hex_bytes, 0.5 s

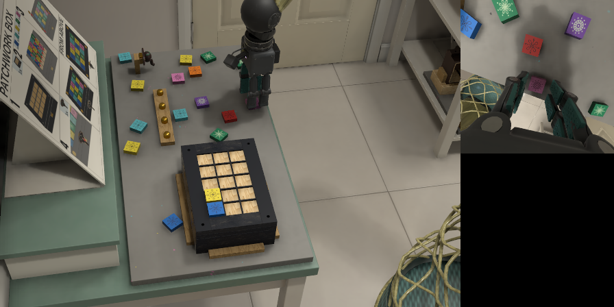R 93 1059 1169, 0 100 0, -29 0 96, 44. Camera 1916, 3 74 68, 100 -3 0

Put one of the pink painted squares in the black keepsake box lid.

8047FA8D18018027E29BE
